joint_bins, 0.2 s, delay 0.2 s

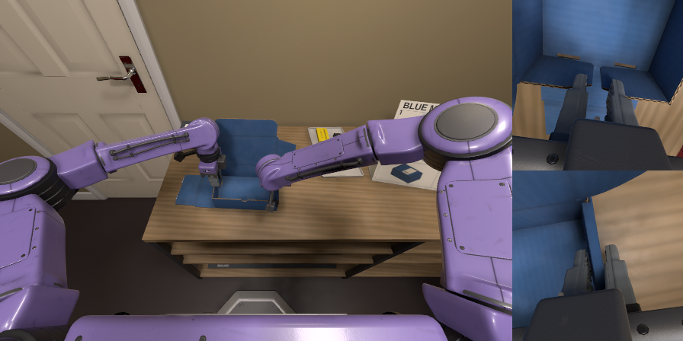R joints 115 15 49 108 -87 -71 118, 517 -76 53, 46 -16 -87, -6 -99 14, 17. L joints 92 38 80 96 -59 -98 -7, 514 140 75, -1 0 -100, -100 7 1, 23. Torso joints 675. Base. Head 0 52. Camera 123 0 624, 62 0 -79, 0 -100 0

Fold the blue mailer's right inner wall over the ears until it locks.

128 128 128 128 128 128 128 23 128 128 128 128 128 128 128 64 128 128 128 128 128 128
